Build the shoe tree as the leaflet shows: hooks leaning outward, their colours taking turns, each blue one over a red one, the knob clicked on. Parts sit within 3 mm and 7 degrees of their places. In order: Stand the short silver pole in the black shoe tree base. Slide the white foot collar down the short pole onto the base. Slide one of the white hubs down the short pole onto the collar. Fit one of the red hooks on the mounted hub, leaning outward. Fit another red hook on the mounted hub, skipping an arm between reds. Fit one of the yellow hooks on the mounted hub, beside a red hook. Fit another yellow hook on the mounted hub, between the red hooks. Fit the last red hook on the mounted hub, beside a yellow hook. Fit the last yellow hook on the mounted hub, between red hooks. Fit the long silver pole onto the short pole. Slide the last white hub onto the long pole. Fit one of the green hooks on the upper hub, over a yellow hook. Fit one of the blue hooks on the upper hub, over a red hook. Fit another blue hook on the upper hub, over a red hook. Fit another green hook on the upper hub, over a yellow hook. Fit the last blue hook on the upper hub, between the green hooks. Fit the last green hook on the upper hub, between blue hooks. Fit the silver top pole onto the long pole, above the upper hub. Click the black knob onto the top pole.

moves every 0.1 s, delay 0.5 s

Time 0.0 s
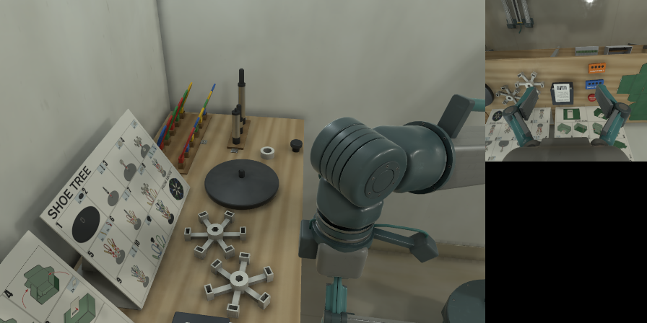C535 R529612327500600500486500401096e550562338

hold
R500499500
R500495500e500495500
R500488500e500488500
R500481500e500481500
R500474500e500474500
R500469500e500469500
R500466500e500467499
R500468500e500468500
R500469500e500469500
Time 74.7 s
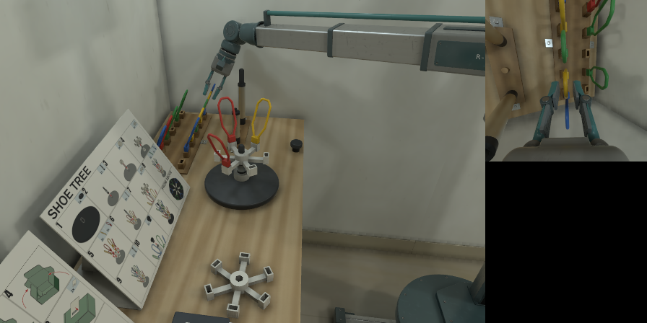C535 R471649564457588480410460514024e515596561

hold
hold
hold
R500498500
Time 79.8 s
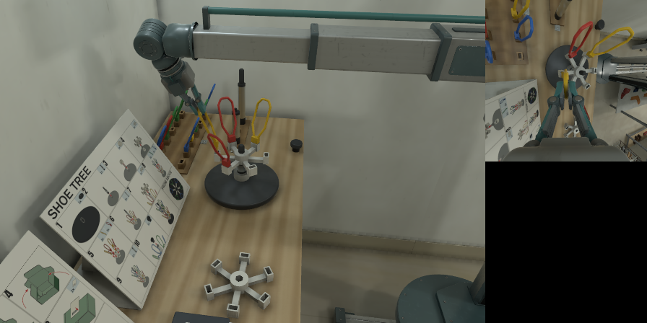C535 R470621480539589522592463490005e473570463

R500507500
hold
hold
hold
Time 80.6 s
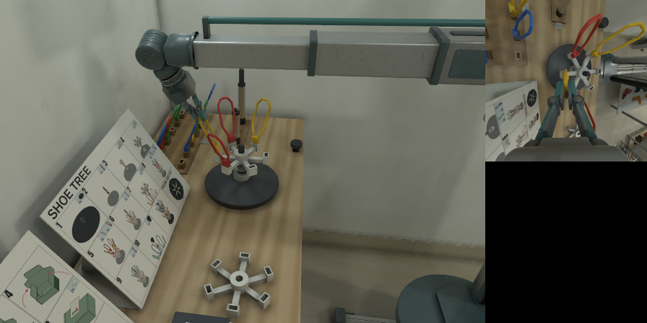C535 R470626480539589522592462490005e473575463

hold
hold
hold
R499499500
R499497499
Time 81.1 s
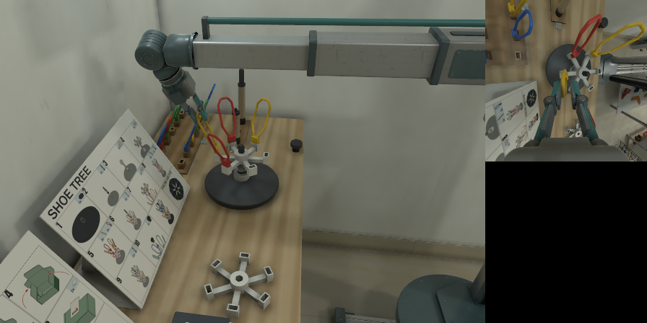C535 R470626480540589522592462490024e473575463

R497493498
R495489497
R493485496
R492482496
R491482498499500501500
R490484503499500502500
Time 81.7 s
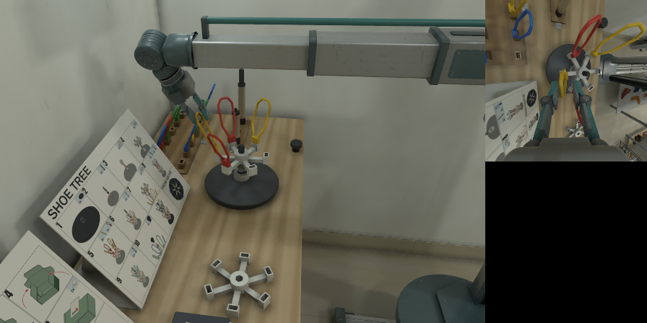C535 R470625479540589522592462490024e472574463

R485489515499500507500
R478494532498500514500
R472501546496501522500
R471509553494501529500
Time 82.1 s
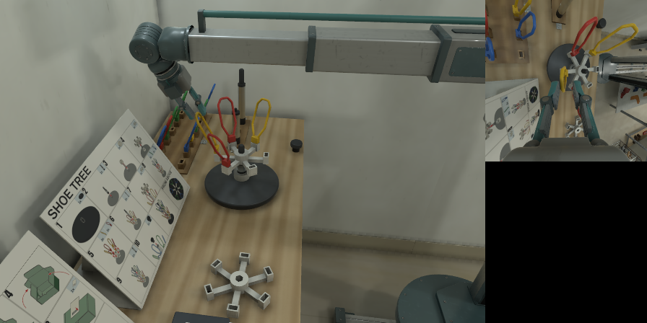C535 R468620478539589522592462491024e470569462

R473518554493501533500
R476526551493502535500
R478533548493502535500
R479539547493502535500
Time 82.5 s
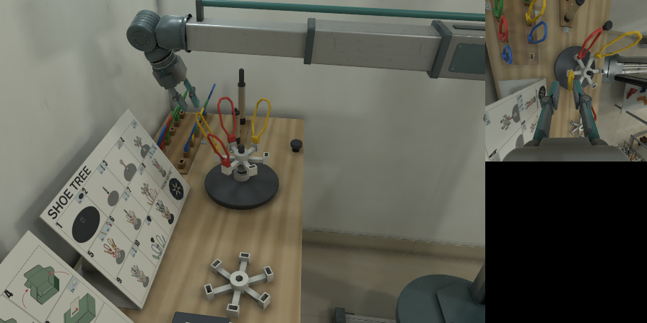C535 R461617486528594520596474491024e470564470

R481540542494501531500
R483539536495501525500
R485533525496501517500
R489525514
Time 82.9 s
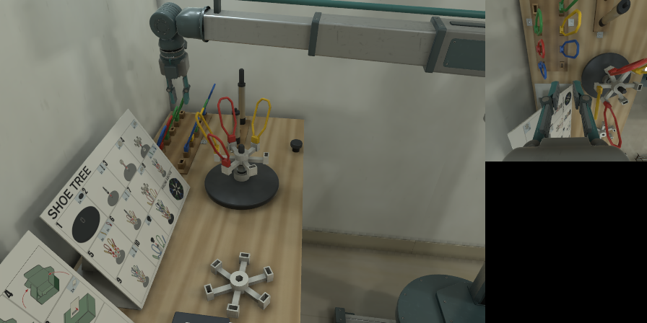C535 R452626505487599511598514489024e481568489

R493516506499500505500
R497508502500500502500
hold
hold
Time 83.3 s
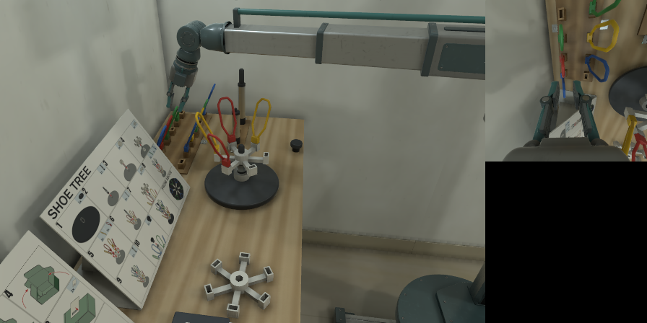C535 R447637516463593506592537487024e491583503

hold
R499503500
R497507500
R495512501
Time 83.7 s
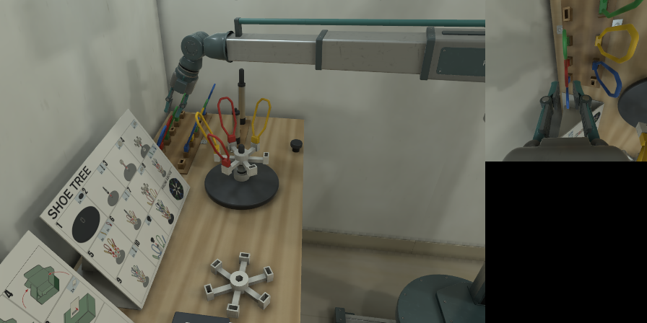C535 R445641517460591506590541486024e492587505

R493515501
R493517501
R493517501
R494514501
R496510501
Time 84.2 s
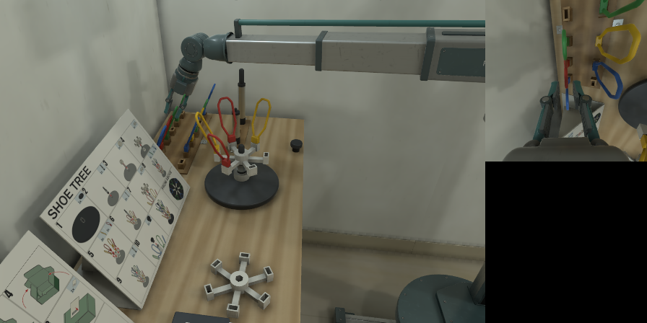C535 R445643517460591506590541486024e491588505

hold
R499502500
hold
R500500500500500500476
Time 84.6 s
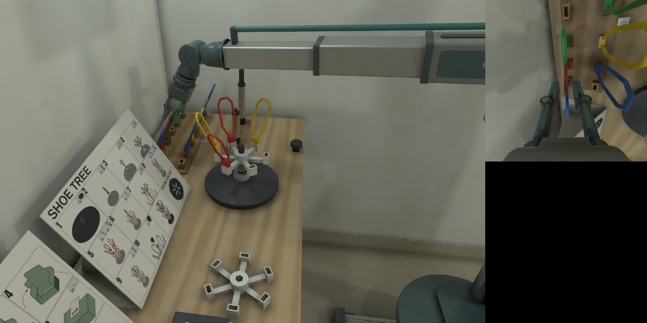C535 R442648518460591506590541486024e488593506

hold
R500500500
hold
hold
hold
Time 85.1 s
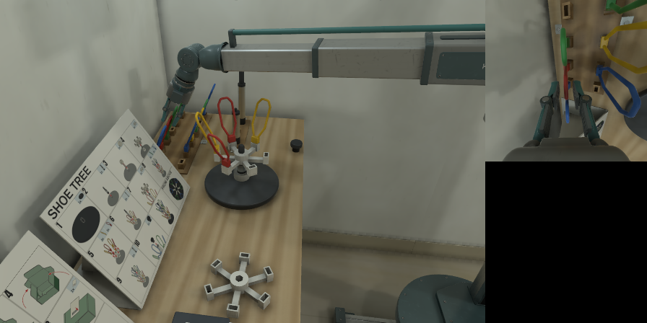C535 R442649518460591506590541486024e488595506

hold
hold
hold
hold
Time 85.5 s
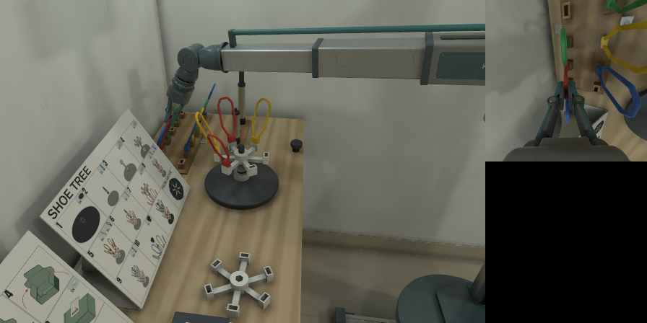C535 R442649518460591506590541486006e488594506

R500498500
R500495500
R500489500
R500482500
R501473500
R503464500
R509454498
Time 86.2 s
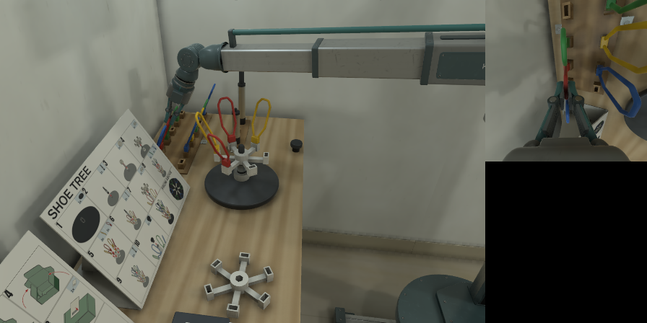C535 R442649518460591506590541486005e488594506

R517447496
R528446491
R538449486500499499500
R546455480
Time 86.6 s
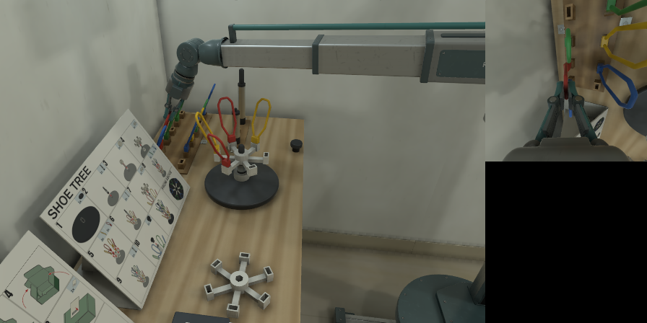C535 R442641518460591506590541486005e488587506

R551459474
R555464469499499499500
R557467465
R558472463499499498500
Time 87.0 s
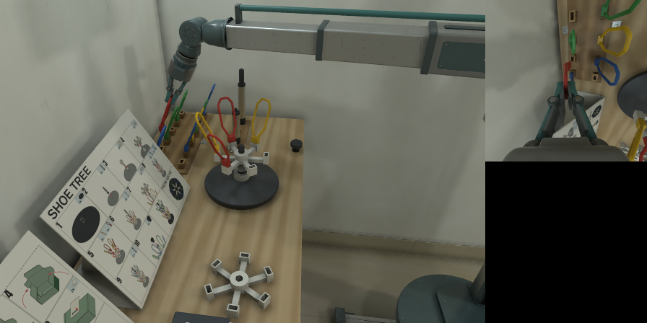C535 R449624515460591506590541487005e496572503

R558477462
R558483462500499498500
R558487463500498498500
R560493465
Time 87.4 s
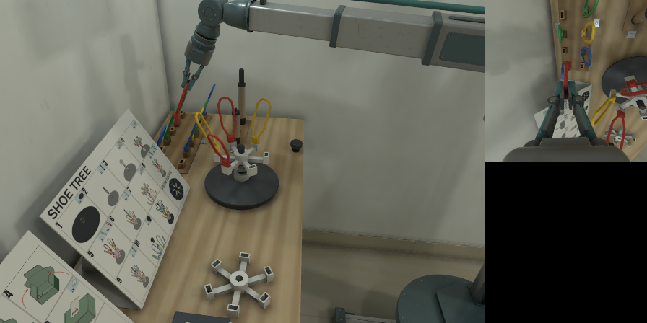C535 R464613507460592505591540487005e513561495

R562499466499499498500
R564506468
R565513470499499499500
R565520473499499499500
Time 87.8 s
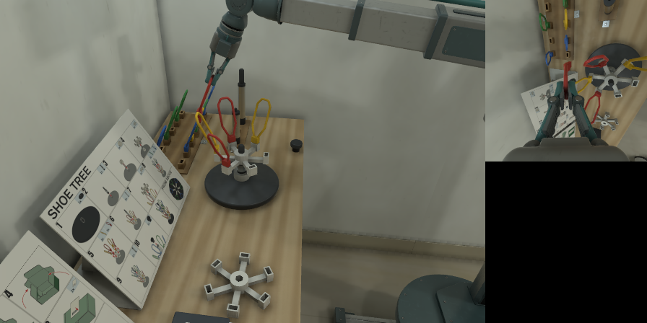C535 R486605493462592504592538488005e531555483

R561526477
R550528482
R536528488500499499500
R520522493
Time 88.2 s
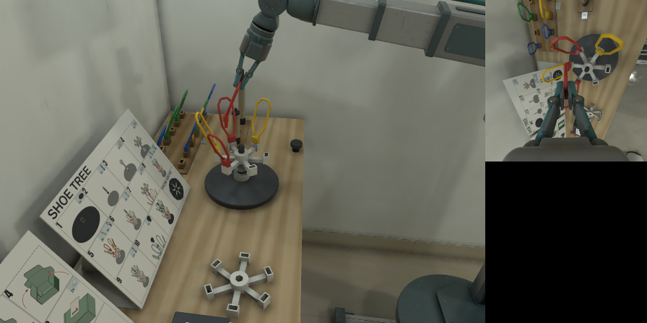C535 R507606483463593503592537489005e551556474

R509517497
hold
hold
hold
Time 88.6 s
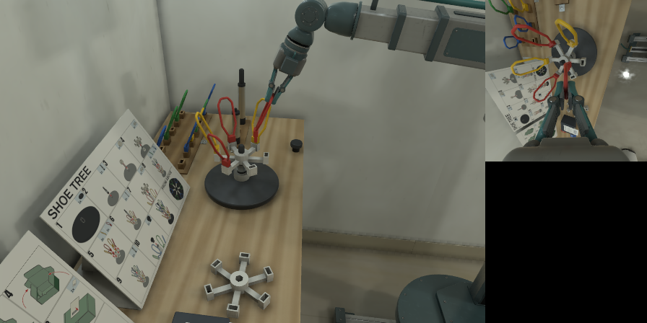C535 R524614476464593503593536490005e569563468

hold
R502502499
R503505499501501501500
R503508499
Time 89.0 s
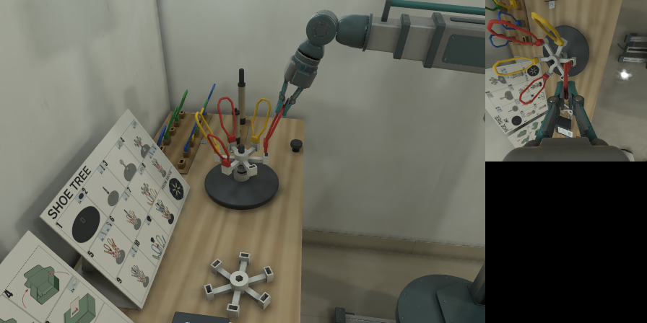C535 R526619475464593502593536490005e571566467

R502510499
R500510500
R500510500
R500510500
R500510500
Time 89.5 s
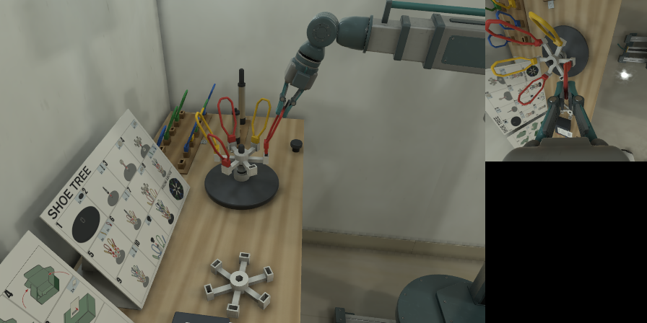C535 R527620475464593503593536490005e572567466

R500509500
R500507500
hold
hold
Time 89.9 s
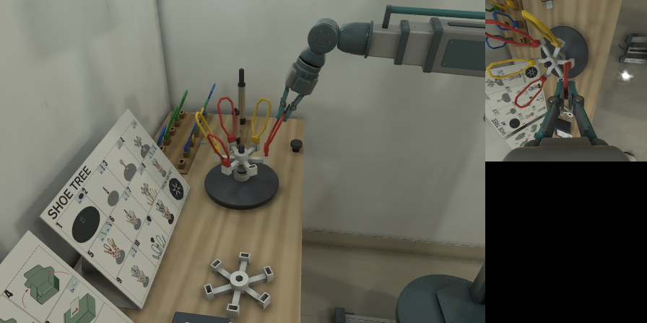C535 R527624475464593504592537490005e572570466

hold
R500500500500500500518
hold
hold
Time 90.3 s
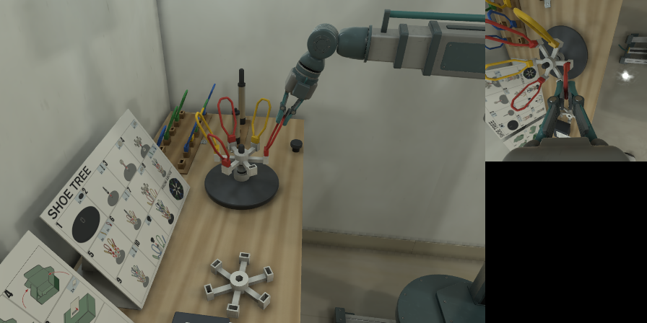C535 R527626475464593504592537490005e572572466

hold
hold
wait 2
R501498500
R502494499
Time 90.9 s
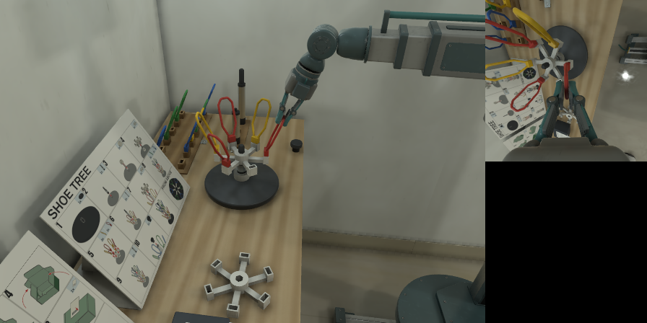C535 R527626475464593504592537490018e572572466

R505488499
R507483499
R508480500
R507479501
R497480510
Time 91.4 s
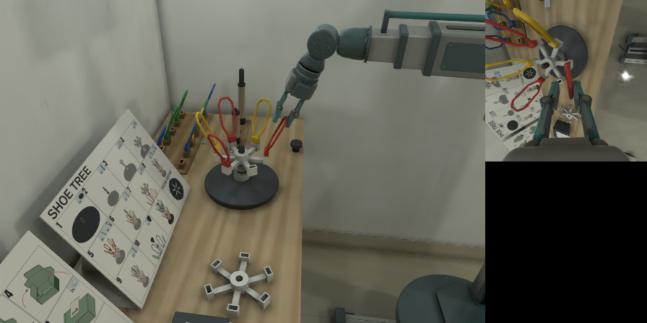C535 R528625475464593504592537490024e572572466

R486481520
R471482534
R460483544
R452486551500500501500
